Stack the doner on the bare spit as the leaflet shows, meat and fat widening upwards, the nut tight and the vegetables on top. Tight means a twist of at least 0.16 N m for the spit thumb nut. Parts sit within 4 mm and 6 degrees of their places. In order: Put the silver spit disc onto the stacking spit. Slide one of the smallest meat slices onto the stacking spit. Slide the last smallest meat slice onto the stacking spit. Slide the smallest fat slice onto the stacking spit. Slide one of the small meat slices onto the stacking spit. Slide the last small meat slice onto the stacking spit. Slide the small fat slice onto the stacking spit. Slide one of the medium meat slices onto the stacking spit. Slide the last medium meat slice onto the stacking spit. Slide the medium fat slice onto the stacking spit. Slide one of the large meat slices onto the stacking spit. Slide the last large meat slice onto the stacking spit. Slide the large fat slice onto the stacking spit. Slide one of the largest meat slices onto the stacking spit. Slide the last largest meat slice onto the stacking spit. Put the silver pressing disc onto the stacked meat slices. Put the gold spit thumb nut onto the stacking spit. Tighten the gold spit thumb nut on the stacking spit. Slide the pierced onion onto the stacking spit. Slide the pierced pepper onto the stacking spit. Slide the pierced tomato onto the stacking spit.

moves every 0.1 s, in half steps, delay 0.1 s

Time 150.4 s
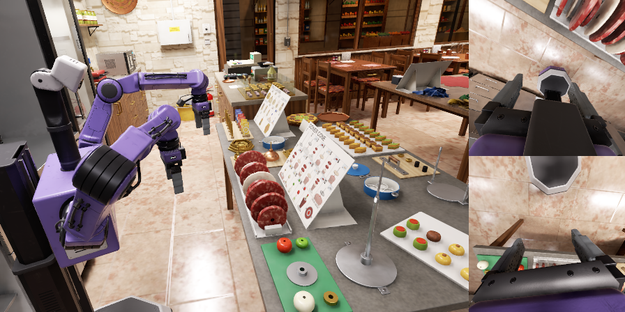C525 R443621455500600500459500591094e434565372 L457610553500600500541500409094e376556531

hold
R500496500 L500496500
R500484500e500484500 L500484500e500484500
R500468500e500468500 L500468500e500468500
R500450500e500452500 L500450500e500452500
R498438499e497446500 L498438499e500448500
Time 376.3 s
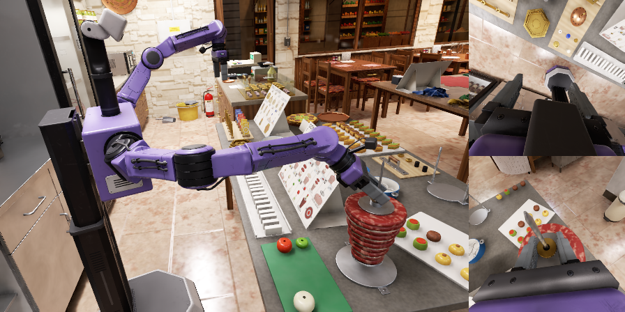C525 R592615416573565478471500404038e473576399 L478566620500600500539500408094e406535584

R478500526
R463498527 L496502505
R458496526
R471496523 L495502506
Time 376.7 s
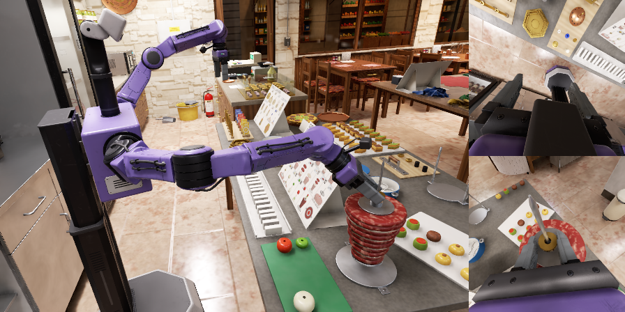C525 R588615418573564477470500405039e472576397 L478566619500600500538500408094e406535584

L496500505
R498498516
hold
R503500512
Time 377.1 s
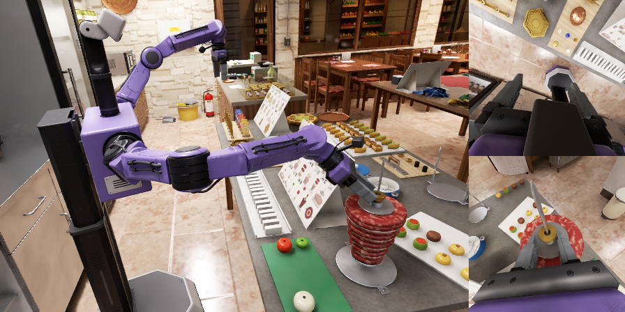C525 R585615419573564476469500405040e470576395 L477566620500600500538500408094e406535584

hold
R500500503
R495502484 L505504504
R498502472
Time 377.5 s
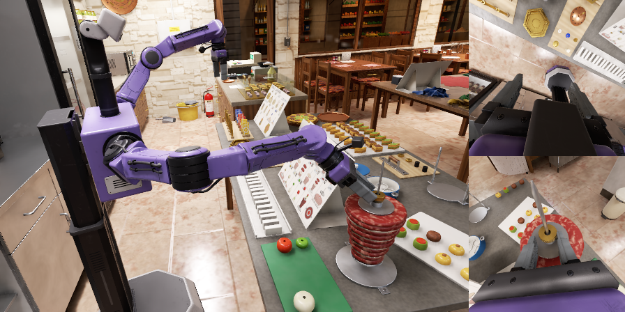C525 R585615419573564477470500405039e470576395 L477566620500600500539500408094e405535584

R512502469
R529498477
R539502474 L501498496
R539504481
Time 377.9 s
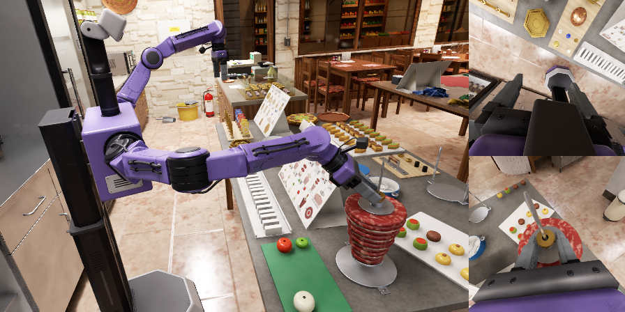C525 R588614417574564479472500404039e470576394 L477566621500600500539500408094e406535584

R530504502 L505498494
R514504518
R489502525
R471500526 L497500500
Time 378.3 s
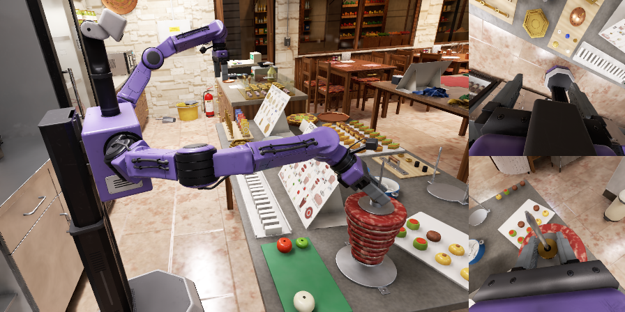C525 R592615416573565478471500404038e473576399 L479566619500600500538500408094e406535584

R460498528 L495500506
R461498516 L495500506
R469498495 L495500506
R487498481
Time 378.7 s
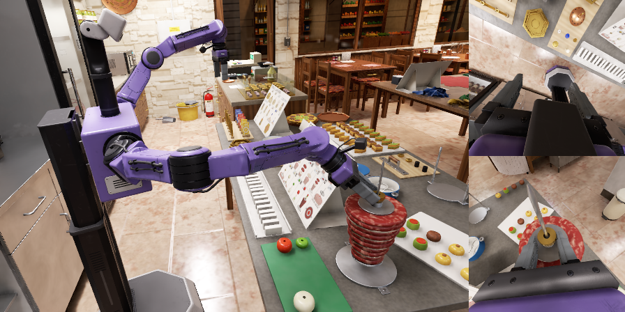C525 R586615418573564477470500405038e470576396 L478566619500600500538500408094e406535584

R509500474
R528500476
R539502474 L502500497
R537502483 L504500495
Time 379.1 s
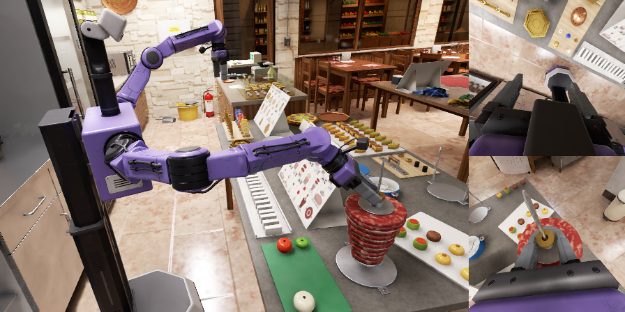C525 R588615417573564479472500404039e470576395 L477566621500600500539500408094e405535584

R530502502
R513502519 L502498494
R489500525
R469498525
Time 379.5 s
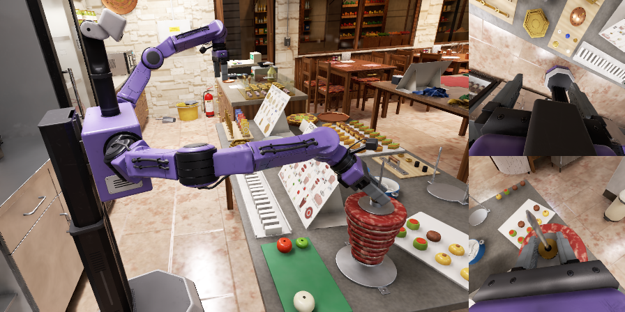C525 R592615416573565478471500404039e473576399 L478566620500600500538500408094e406535584

R460498528 L496500505
R463498517
R470498498 L495500506
R487498481
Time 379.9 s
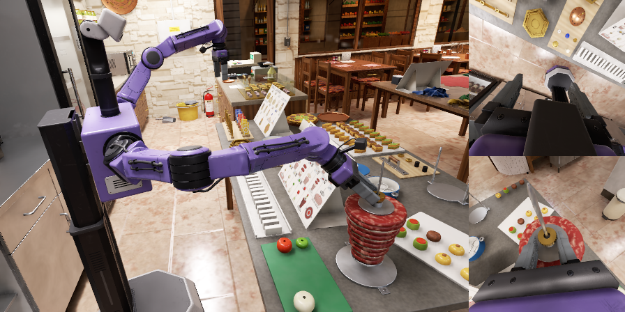C525 R586616418573564477470500405038e470575396 L478566619500600500538500408094e406535584

R510500473
R527502473 L502500497
R539506474
R539506481
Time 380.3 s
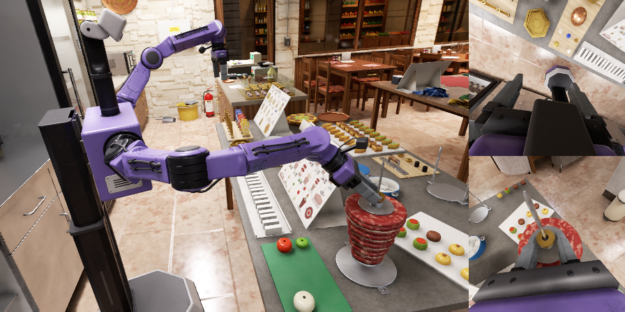C525 R589615416574564479472500404039e471576396 L477566621500600500539500408094e406535584

R530504502 L505498494
R513504519
R491502526
R472500524e489504485 L497500500
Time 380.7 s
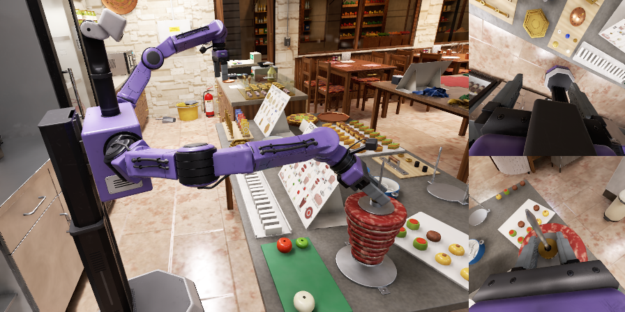C525 R592616416573565478471500404039e473575399 L479566619500600500538500408094e406535584

R460498528 L496502505
R460498518 L495502506
R468498496 L495500506
R487498481
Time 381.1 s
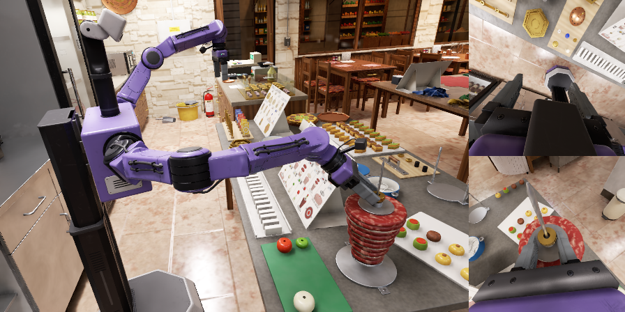C525 R585615418573564477470500404038e470576394 L478566620500600500538500408094e406535584

R510502473
R530502472 L502500497
R539504474
R537504483 L505500494
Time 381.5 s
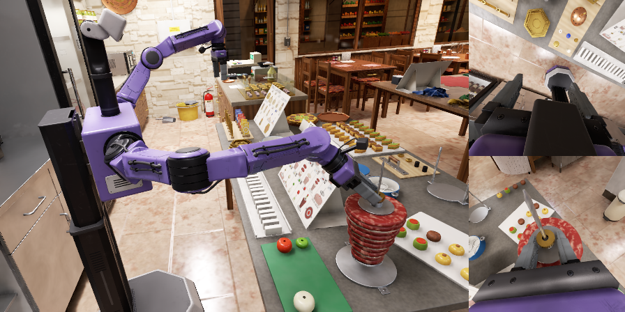C525 R589615416573564479472500404039e471577396 L477566621500600500539500408094e405535584

R530504502
R513502519 L502498494
R491500526
R471498526 L499500502
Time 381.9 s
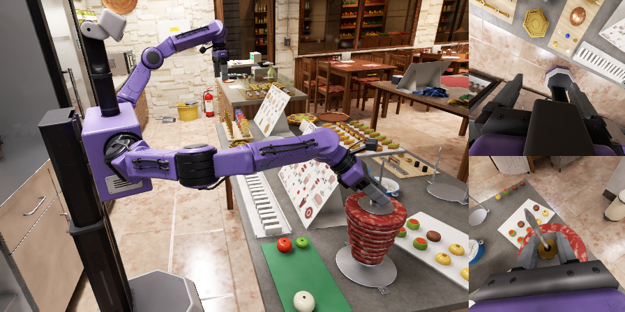C525 R592616416573565478471500404038e473576399 L478566619500600500538500408094e406535584

R460498528 L496500505
R460498518 L495500506
R468498496 L495500506
R487498481
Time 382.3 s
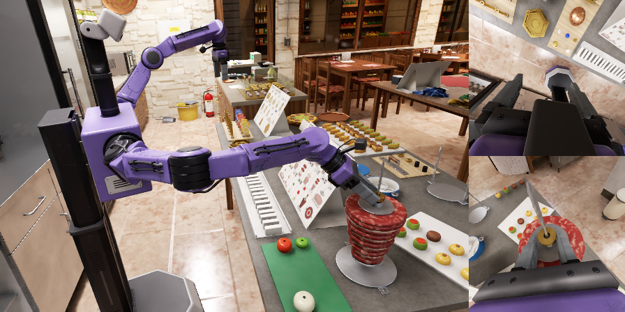C525 R585616418573564477470500404038e470576395 L478566620500600500538500408094e406535584

R510500473
R529502474 L502500497
R539504474
R539506481 L506500495
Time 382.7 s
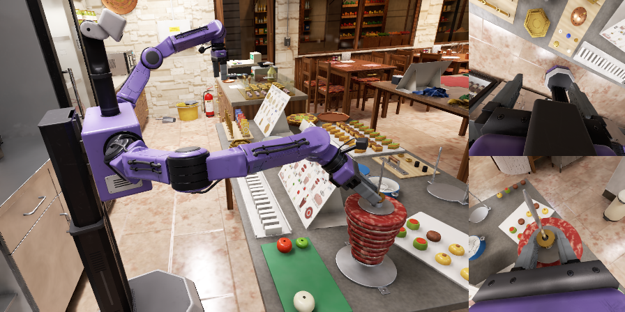C525 R589615416574564479472500404039e471576396 L477566621500600500539500408094e405535584

R530504502
R513504519 L502498494
R489502525
R471500526
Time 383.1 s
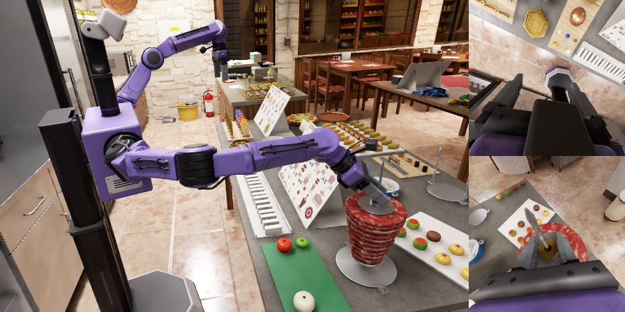C525 R592616416573565478471500404039e473576399 L478566620500600500538500408094e406535584

R461498526 L496500505
R464498526 L495500506
R476498522
L498502506
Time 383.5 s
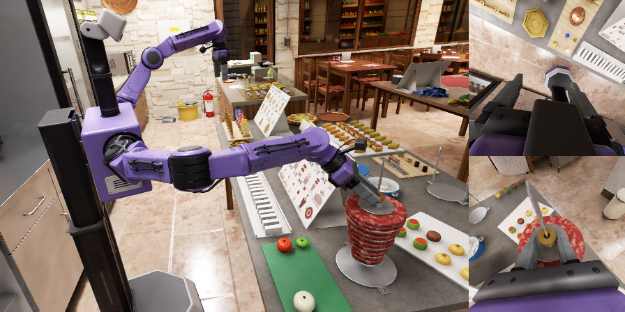C525 R586616418573564477470500405039e471576396 L478566619500600500538500408094e406535584

R499498514
hold
hold
R498498493
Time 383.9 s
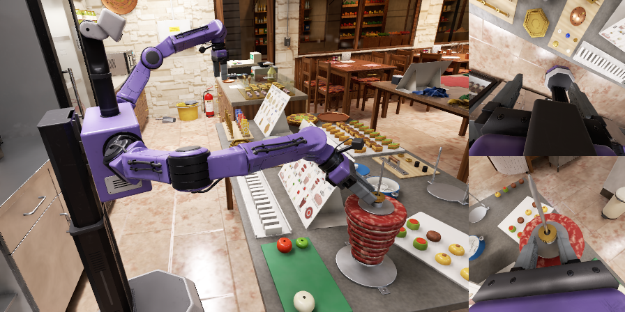C525 R585616419573565476469500405040e470576395 L478566620500600500538500408094e406535584

R495498476 L502502504
R505498469 L503502502
R521500471
R537502477
